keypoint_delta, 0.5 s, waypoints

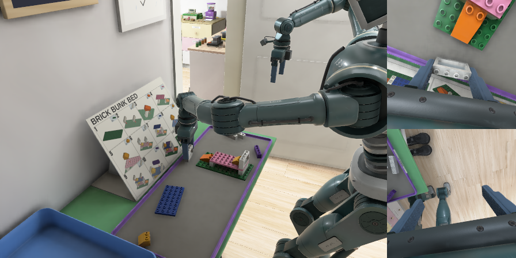R 363 445 1265, 0 100 0, 50 0 86, 110. L -25 638 967, 1 100 0, -26 1 -97, 63. Base. Camera 675, 0 49 87, 100 1 0

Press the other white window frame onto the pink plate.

L506477498502501509498501489 B500500500
